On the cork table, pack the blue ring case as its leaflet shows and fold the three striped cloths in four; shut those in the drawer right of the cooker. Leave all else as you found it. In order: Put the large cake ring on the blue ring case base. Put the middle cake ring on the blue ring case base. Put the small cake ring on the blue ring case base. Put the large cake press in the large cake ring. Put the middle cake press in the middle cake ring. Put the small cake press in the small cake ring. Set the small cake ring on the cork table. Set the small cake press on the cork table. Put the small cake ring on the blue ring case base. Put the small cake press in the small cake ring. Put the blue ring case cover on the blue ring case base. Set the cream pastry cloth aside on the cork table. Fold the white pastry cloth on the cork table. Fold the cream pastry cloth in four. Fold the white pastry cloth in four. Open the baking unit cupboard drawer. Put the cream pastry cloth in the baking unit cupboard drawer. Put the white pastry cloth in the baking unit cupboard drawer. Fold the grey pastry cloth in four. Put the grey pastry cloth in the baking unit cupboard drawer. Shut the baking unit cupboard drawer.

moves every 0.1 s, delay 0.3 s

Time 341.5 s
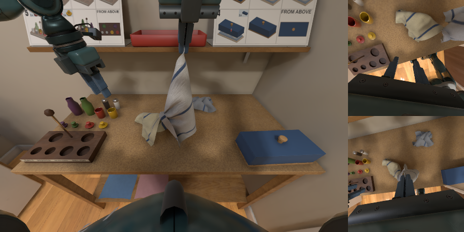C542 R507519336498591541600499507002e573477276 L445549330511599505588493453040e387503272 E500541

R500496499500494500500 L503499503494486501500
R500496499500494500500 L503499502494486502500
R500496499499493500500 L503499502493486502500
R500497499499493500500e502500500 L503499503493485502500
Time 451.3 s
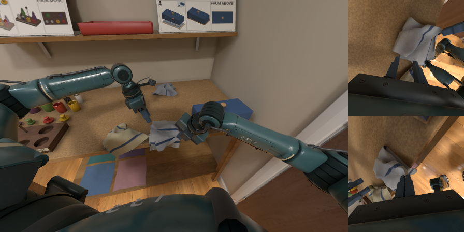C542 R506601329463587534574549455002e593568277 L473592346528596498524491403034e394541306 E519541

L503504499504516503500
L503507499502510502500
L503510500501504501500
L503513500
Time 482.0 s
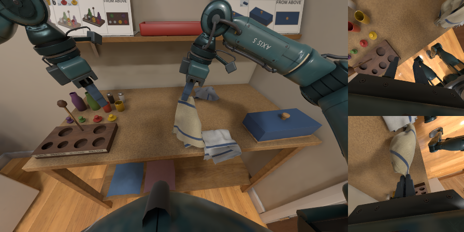C542 R509555334474597502492500400003e590530308 L446551323512598513572500430038e383525274 E494541

hold
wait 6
L501500502498494500500
L502501503496488501503
L503502504495485501500
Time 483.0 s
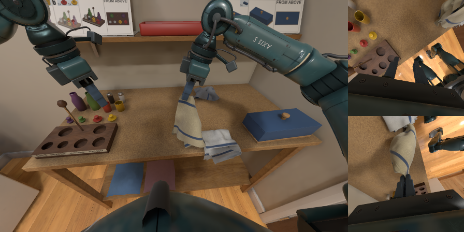C542 R510555334474597502492500400003e590530308 L446551323512598513572500430038e383525274 E494541

L502502504495485501500
L502501504495486500500
L502501504495486500500
L503501504495485501500
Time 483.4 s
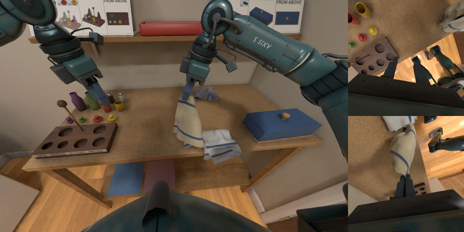C542 R510555334474597502492500400003e590530308 L447552324510599509581498441041e385524276 E494541

L503501504495485501500
L503501504495486501500e506491503
L502501504495486501500e506486501
L502501504495485501500e506489502
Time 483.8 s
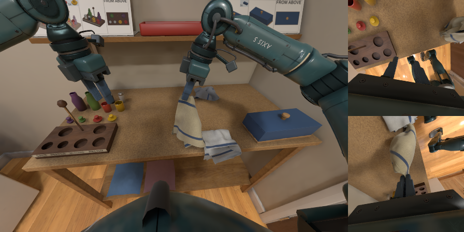C542 R510555334474597502492500400003e590530308 L448552325507600504592495461041e388523279 E494541

L503501504495486500500
L503501504495486500500
L503501504495486501500
L503501504496485501500
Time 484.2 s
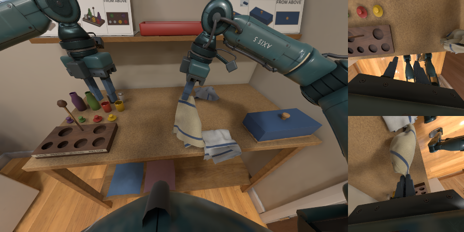C542 R510555334474597502492500400003e590530308 L449553327506600497599494485041e392519282 E494541

L503501504496485501503
L503501504495486501500
L503501504495486500500
L503501504495486500500
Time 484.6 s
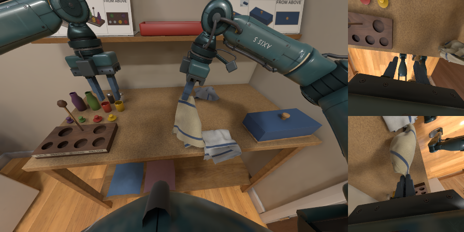C542 R510555334474597502492500400003e590530308 L450553329506600492600495504041e394518283 E494541

L503501504495485501500
L504502504495485501500
L505502504495486500500
L506504503495487497500
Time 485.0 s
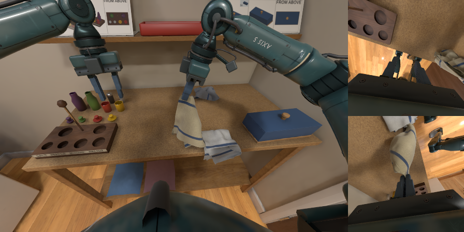C542 R510555334474597502492500400003e590530308 L451553331507599486597497525044e397518286 E494541

L508505503495488493500
L509505504495488491500e498505500
L509505504494488491500
L510506504494489491500
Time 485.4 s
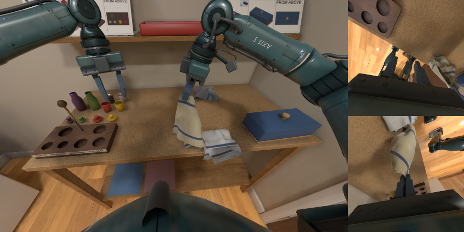C542 R510555334474597502492500400003e590530308 L454555332513597480588498547044e399520288 E494541

L510506504495489491500
L510505504495488491500
L510505505495488491500
L510506505495488491500
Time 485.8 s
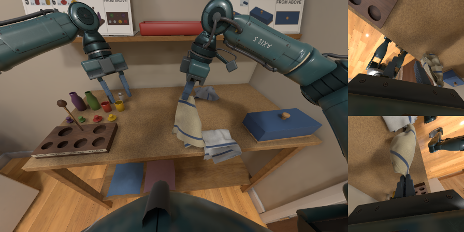C542 R510555334474597502492500400003e590530308 L458557334530592475578492562044e398523288 E494541

L510506505495488491500
L510505505494489491500
L510505505494489491500
L510505505495488491500
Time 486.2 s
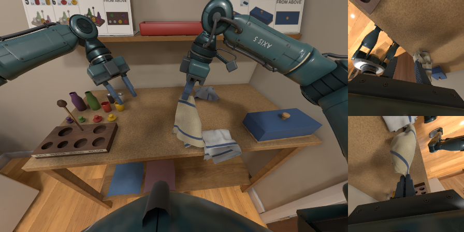C542 R510555334474597502492500400003e590530308 L462559336544586475566488574044e397526288 E494541

L510505505495488491500
L509505505495488491500
L509505506495488492500
L510505506494489491500e495507496
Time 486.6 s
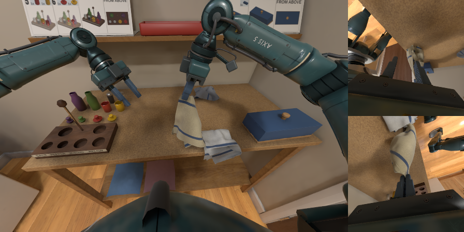C542 R510555334474597502492500400003e590530308 L466561338559578477550487585044e395531287 E494541

L510505506494489491500e495507496
L509505506495488491500
L509504506495488491500
L508505506495488491500
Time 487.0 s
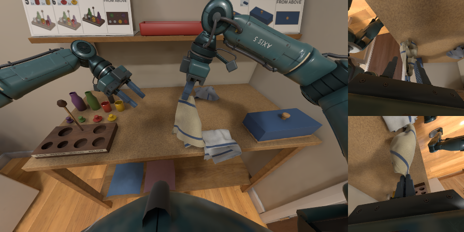C542 R510555334474597502492500400003e590529308 L471564341573566483531490595044e392536285 E494541

L509505506495488491500
L508504506495488491500
L507503505495489492500
L504502504497493495500
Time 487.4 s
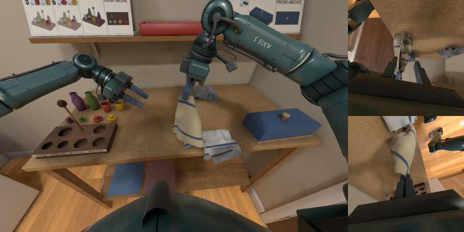C542 R510555334474597502492500400003e590530308 L474566343582556491515494599044e390540284 E494541

L503502502
hold
hold
hold
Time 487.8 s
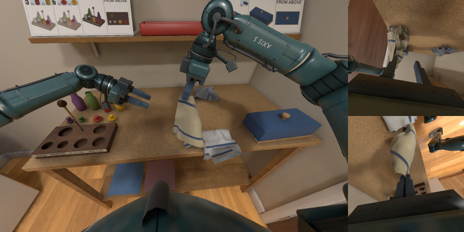C542 R510555334474597502492500400003e590530308 L477567345588547501499500600044e388544281 E494541

R501501505504503499500 L503501502500497500500
R502501511508507498500 L506501503500494499500
R502501513509509498500 L508501503500492499500
R502501513509508498500 L508502503500492499497
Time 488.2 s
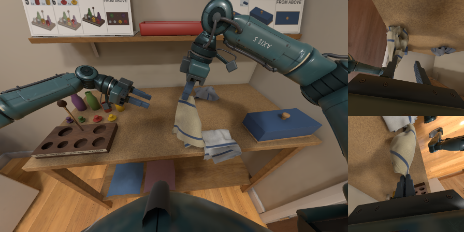C542 R510555335475597505490502400003e590529308 L478567346588547503497500600044e388544281 E494541

R502501513509508498500 L508502504500492499500
R503502513510508498500 L508501504500492498500
R503502513510509498500 L507501504500492498500
R503501513509509498500 L507502503500493499500
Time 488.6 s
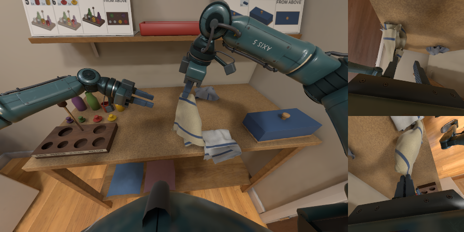C542 R510556340478596518480514403003e591528308 L481568347588546511487500599041e387544281 E494541

R502501513509508498500 L507502503500493499500
R502501512509508498500 L508501504501492499500
R503500511510508498500 L507501503501492499500
R503500510509508498500 L506501503500493499500
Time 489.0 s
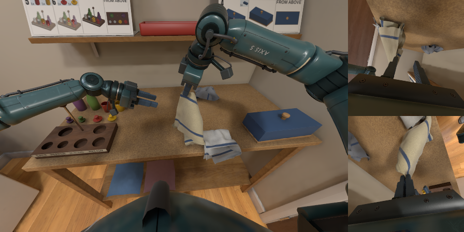C542 R512557346486592536467530410003e590527308 L484569349587544522475500597041e386544280 E494541

R502500507505505499500 L503501502500495499500
R501501504 L502500501
L501501500
hold
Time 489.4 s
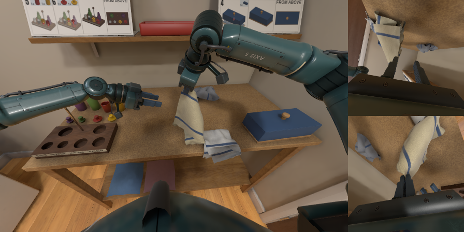C542 R513557350492588547460540418003e589526308 L487569350585542531466500594041e386542280 E494541

hold
hold
hold
hold
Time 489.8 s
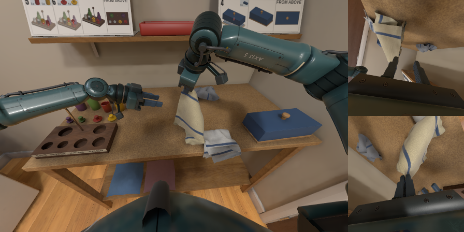C542 R513557351492588547459541418003e589526308 L487569350585542532465500594041e386541280 E494541

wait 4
L505502504500500499496
L510505508501500498494
L512507510501500497500e510506510
L511506511501500497500e510508509
L511506510501500497500e510509509
L511506510501500497496e510511508
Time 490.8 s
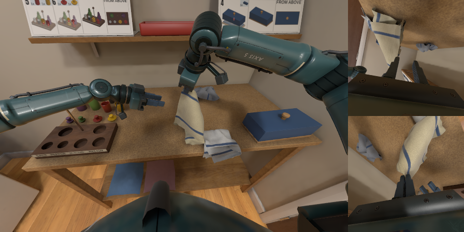C542 R513557351492588547459541418003e589526308 L490571353586540532465500594035e389543283 E494541

L511506509501500497500
L512504508501500498500
L511505506
L511503504500500499500
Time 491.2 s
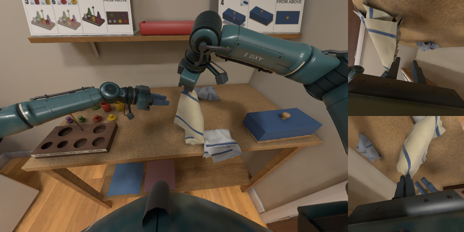C542 R513557351492588547459541418003e589526308 L495573356588536532465500594031e392547285 E494541

L510504503
L510503502
L509502501
L508502501
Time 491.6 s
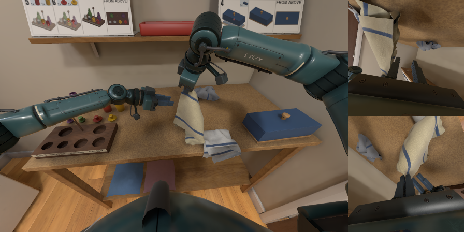C542 R513557351492588547459541418003e589526308 L500575359588534532466500594031e396550289 E494541

L505501500
L503501499
L502500497
L502500496
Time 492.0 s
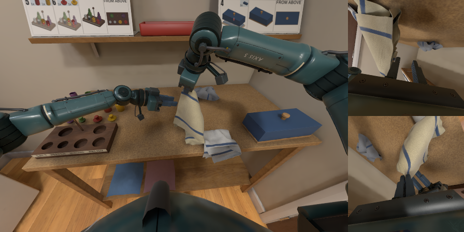C542 R513557351492588547459541418003e589526308 L503576359588534532465500594031e399550290 E494541

L501500495
L501500493
L501500493
L501500494
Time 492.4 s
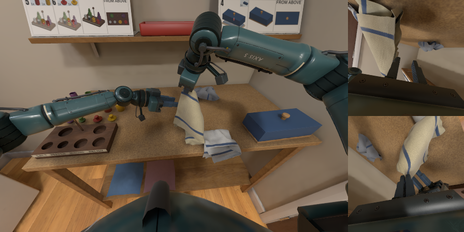C542 R513557351492588547459541418003e589526308 L504577358588534533465500594031e399550291 E494541

L501500494
L501500493
L501500494
L501500495
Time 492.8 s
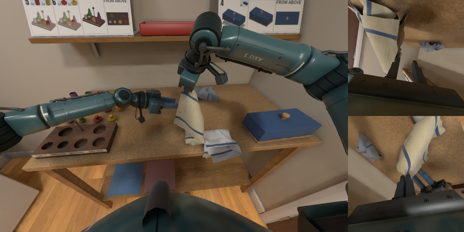C542 R513557351492588547459541418003e589526308 L504577355588534533465500594031e398549290 E494541

L500500497
L500500498
hold
hold
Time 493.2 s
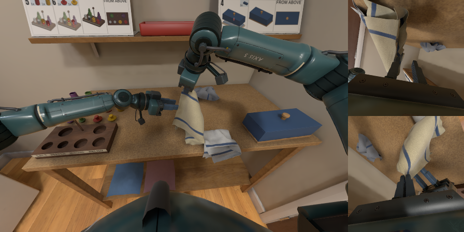C542 R513557351492588547459541418003e589526308 L505577353588534533465500594031e397548289 E494541

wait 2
L505501501
L509502503
L511502504
L510502504
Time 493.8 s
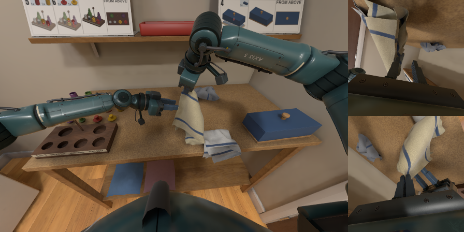C542 R513557351492588547459541418003e589526308 L505577352588534533465500594031e398547290 E494541

L510503504
L511503504
L510502503
L508501502
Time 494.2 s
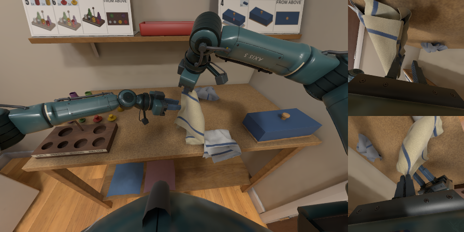C542 R513557351492588547459541418003e589526308 L509577354588534532465500594031e400548292 E494541

L505501502
L503501502
hold
hold
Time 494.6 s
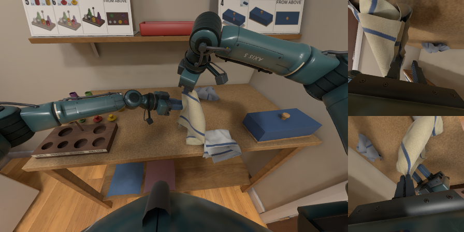C542 R513557351492588547459541418003e589526308 L513578355588534532465500594031e404548294 E494541

hold
hold
hold
L502501501500500500497
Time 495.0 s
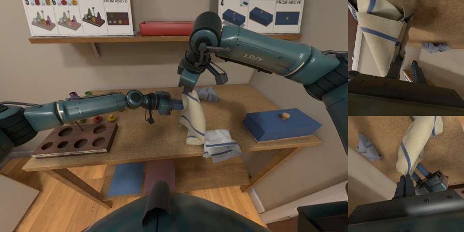C542 R513557351492588547459541418003e589526308 L514579356588534532465500594031e405548294 E494541

L504501501500500500494
L504502501
L503501501500500500474
L503501501
hold
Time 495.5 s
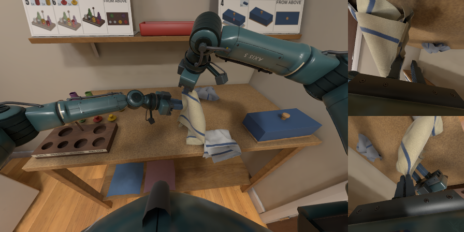C542 R513557351492588547459541418003e589526308 L515579356588534532465500594025e406548295 E494541

hold
hold
hold
R500500500500500500510
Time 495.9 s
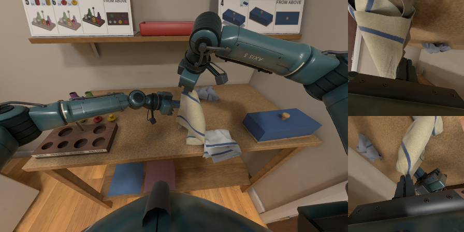C542 R513557351492588547459541418003e589526308 L516579356588534532465500594002e407549295 E494541

hold
hold
hold
R500500500500500500512
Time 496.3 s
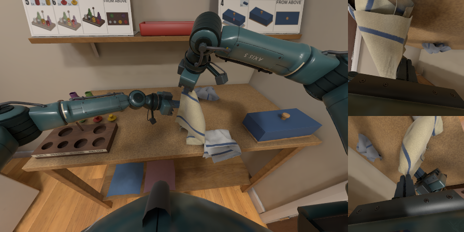C542 R513557351492588547459541418012e589526308 L516579356588534532465500594002e406549295 E494541

R501499501
R502497501500500500505
R504494501
R507491500
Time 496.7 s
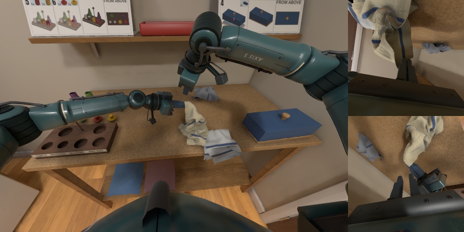C542 R513557351492588547459541418022e589526308 L516579356588534532465500594002e406549295 E494541

R510488501
R511485501500500500503
R512485501 L500499500
R513487500 L500498500
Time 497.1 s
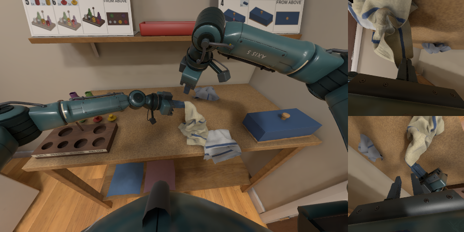C542 R515555351492588547459541418027e591525307 L516579356588534532465500594002e406549295 E494541

R515491500499498502500 L500495499500500502500
R517495499498495505503 L499493498498500506500
R519499497496494507500 L499491498497500509500
R521501497496494507500 L499489498496500510500
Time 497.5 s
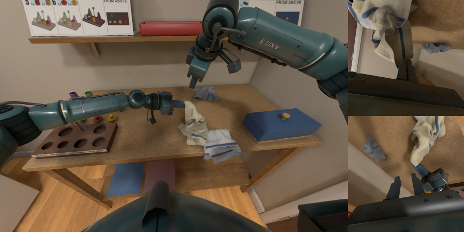C542 R520549351492588547459540418030e594523305 L516579356588534532465500594002e406548295 E494541

R520502497496493508500 L498489497496500510500
R521502497496493508500 L498488497497500509500e509464500
R521502496495493507500 L498488497497500509500
R521501496495493507503 L497488498496500509500
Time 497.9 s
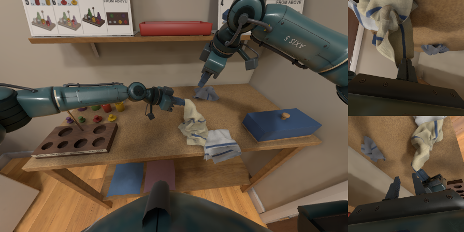C542 R529548350479589541463532413033e606528298 L515575356583546531465500594002e409532296 E494541

R521502497496493507500 L497488498496500510500
R521502497496493508500 L498488498497500510500
R521502497496493508500 L499488497497500509500
R521501496496493507500 L499488497496500509500
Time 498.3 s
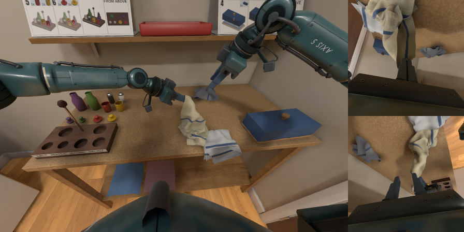C542 R537548349467588533469523408035e613532293 L514570355577557529465500594002e412522296 E494541

R521501497495494507500 L500488496496500510500
R522501496495494507503 L501487495496501512500
R522502496496493507500 L503487494496501512500
R522501496496493507504 L504487494495500512500
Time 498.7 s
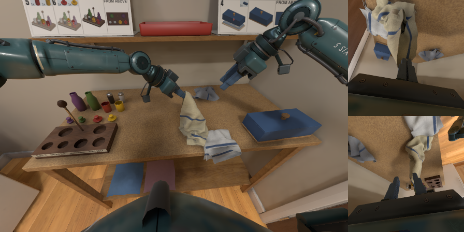C542 R547549347452585523478513403036e620537285 L513564354567570525465500594002e418511295 E494541

R520501497495493507500 L505487494495500513500
R518500497495493508500 L505487494496500513500
R513501497497495506500 L505487494496500512500
R509501498499498502500 L504486494495500512500
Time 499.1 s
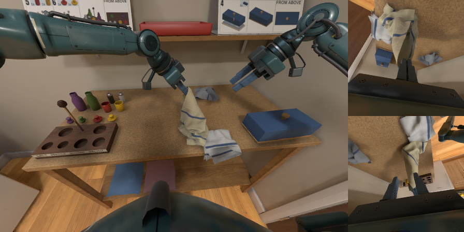C542 R555550346443581513485506401040e623538281 L514559351555581520465500594002e425505294 E494541

R505501500 L504486494495500512500
L504486494495500513500
L504486494496500513500
L504486494496500512500
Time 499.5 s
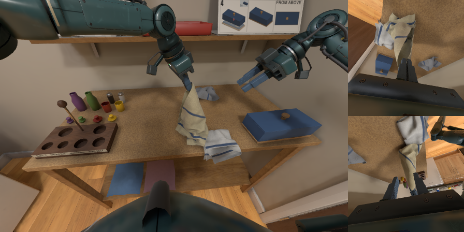C542 R561550345436576505492500400040e624540279 L516553349537592514465500594002e439499293 E494541

L504486494495500512500
L504486494495500512500
L504487494495500513500
L502488495495500513500
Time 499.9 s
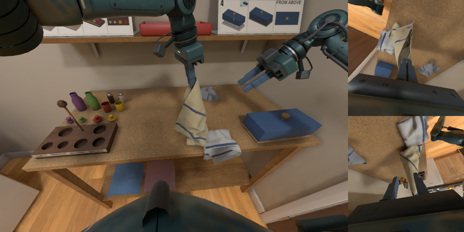C542 R562550345436577505492500400040e624540279 L517547347522597509465500594002e449497292 E494541

L502491496497500509500
L501494497499500504500
hold
L500499500
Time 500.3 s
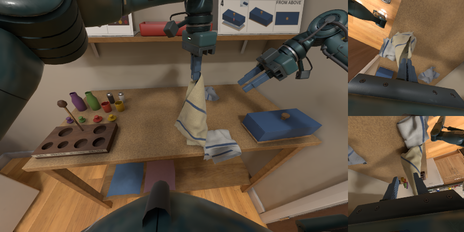C542 R561550345436577505492500400040e624540279 L519541344502600501465500594002e468501290 E494541

hold
hold
hold
hold
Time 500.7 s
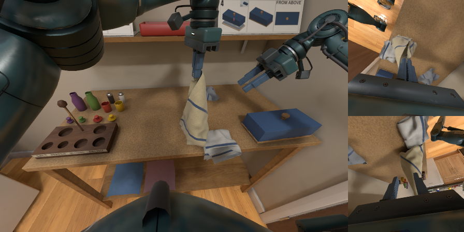C542 R561550345436577505492500400040e624540279 L519540343500600500465500594002e469501289 E494541

hold
hold
hold
hold
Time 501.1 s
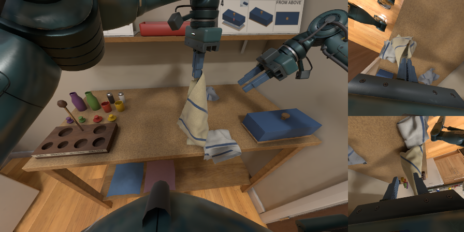C542 R561550345436577505492500400040e624540279 L519540343500600500465500594002e469501289 E494541

L496500494500503500500
L493501489500507500500
L491501486500508500500
L491501486500508500500
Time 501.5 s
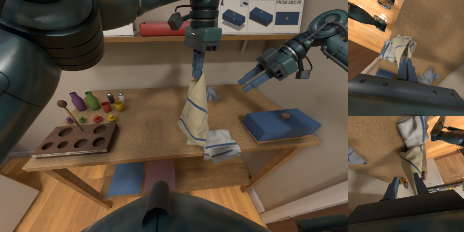C542 R561550345436577505492500400040e624540279 L519540342500600500467500594002e467500289 E494541

L491501486500508500500
L491501487500508500500
L491502487500508500500
L491502487500508500500
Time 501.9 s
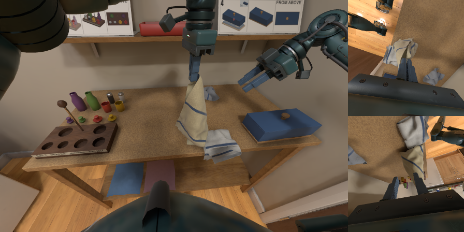C542 R561550345436577505492500400040e624540279 L515541337500600500478500598002e457494289 E494541

L491502486500508500500e484492495
L491501487500508500500e485492494
L491501487500508500500e485493495
L491502487500508500500
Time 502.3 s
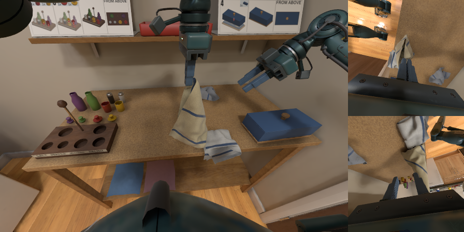C542 R561550345436577505492500400040e624540279 L511541331500600501489499599002e450491287 E494541

L490502486500508500500
L490501487500508500500
L491501487500508500500
L492502487499508500500
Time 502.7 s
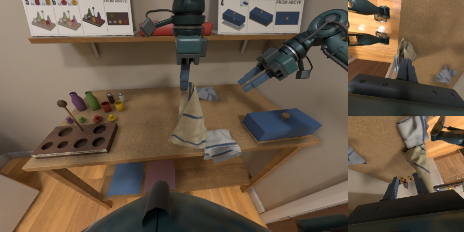C542 R561550345436577505492500400040e624540279 L508542326500600501500499600002e445489286 E494541

L491503488499508500500
L491505491500508500500
L491507495501510502500
L491509499501513503500
